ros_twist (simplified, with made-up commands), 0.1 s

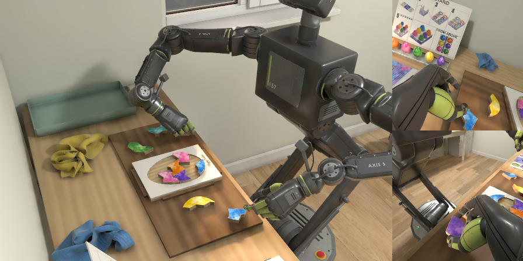R 351 -205 66, -53 -15 -84, -26 96 0, 25, tips 15 19 124, 15 74 125, 6 44 64, -10 41 57, -21 41 52. L 430 263 132, 32 -72 -61, -91 -41 0, 20, tips 15 -22 124, 15 -72 125, 6 -43 74, -10 -40 66, -22 -39 59. Base. Camera 1010 866 953, -45 -68 -58, -84 55 0

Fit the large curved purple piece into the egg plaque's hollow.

right_twist: {linear: {x: 0.026, y: 0.078, z: 0.016}, angular: {x: -0.02, y: -0.02, z: -0.92}}
right_gripper: {position: 0.010}
right_thumb: {thumb_x: 0.000, thumb_y: 0.000, thumb_z: 0.000}
right_index: {index_x: 0.000, index_y: 0.000, index_z: 0.000}
right_middle: {middle_x: 0.000, middle_y: 0.000, middle_z: 0.000}
right_ring: {ring_x: 0.000, ring_y: 0.000, ring_z: 0.000}
right_little: {little_x: 0.000, little_y: 0.000, little_z: 0.000}
left_twist: {linear: {x: 0.000, y: 0.000, z: 0.000}, angular: {x: 0.00, y: 0.00, z: 0.00}}
left_gripper: {position: 0.020}
left_thumb: {thumb_x: 0.000, thumb_y: 0.000, thumb_z: 0.000}
left_index: {index_x: 0.000, index_y: 0.000, index_z: 0.000}
left_middle: {middle_x: 0.000, middle_y: 0.000, middle_z: 0.000}
left_ring: {ring_x: 0.000, ring_y: 0.000, ring_z: 0.000}
left_little: {little_x: 0.000, little_y: 0.000, little_z: 0.000}
cmd_vel: {linear: {x: 0.000, y: 0.000}, angular: {z: 0.00}}
